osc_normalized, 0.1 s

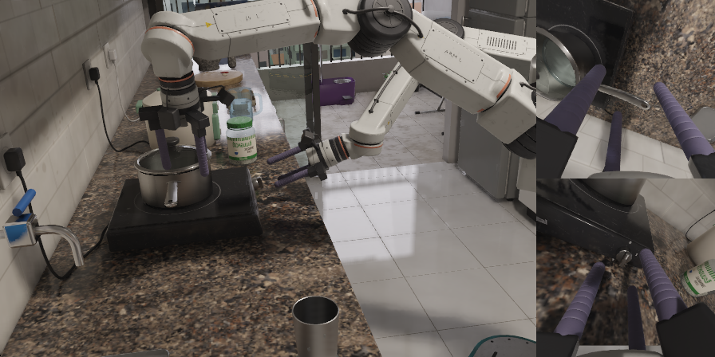R 640 364 59, 75 55 -36, 41 3 91, 60. L 585 692 222, 12 -14 -98, -96 23 -15, 80. Camera -175 1346 595, 60 -70 -39, -78 -63 -7

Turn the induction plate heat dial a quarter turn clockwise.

[0.007, 0.009, -0.007, -0.004, -0.005, 0.000, 0.22, 0.000, 0.000, 0.000, 0.000, 0.000, 0.000, -0.39]
